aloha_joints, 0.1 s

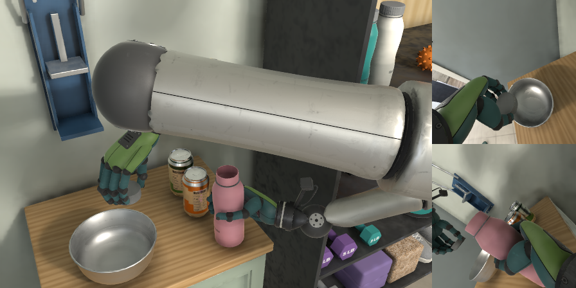R joints 27 -1 -72 61 75 27 43, 504 243 106, 18 98 0, 98 -19 3, 33, tips 16 19 123, 21 71 124, 4 63 124, -12 65 120, -27 77 108. L joints 102 48 -125 88 74 -91 139, 545 425 213, -1 0 -100, 15 -99 0, 45, tips 15 -18 124, 22 -79 126, 4 -78 126, -12 -69 121, -28 -73 109. Camera -83 622 740, 70 -45 -55, -54 -84 0
[1.772, 0.845, -2.185, 1.538, 1.291, -1.596, 2.430, 0.47, 0.015, -0.018, 0.124, 0.022, -0.079, 0.126, 0.004, -0.078, 0.126, -0.012, -0.069, 0.121, -0.028, -0.073, 0.109, 0.464, -0.023, -1.257, 1.065, 1.302, 0.463, 0.754, 0.35, 0.016, 0.019, 0.123, 0.021, 0.071, 0.124, 0.004, 0.063, 0.124, -0.012, 0.065, 0.120, -0.027, 0.077, 0.108]

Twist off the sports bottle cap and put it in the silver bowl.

[1.648, 0.854, -2.144, 1.448, 1.210, -1.516, 2.393, 0.32, 0.018, -0.053, 0.113, 0.021, -0.056, 0.121, 0.005, -0.066, 0.122, -0.012, -0.068, 0.121, -0.027, -0.073, 0.109, 0.463, -0.023, -1.255, 1.067, 1.304, 0.461, 0.750, 0.19, 0.018, 0.048, 0.117, 0.021, 0.053, 0.120, 0.004, 0.061, 0.122, -0.012, 0.060, 0.119, -0.028, 0.075, 0.108]
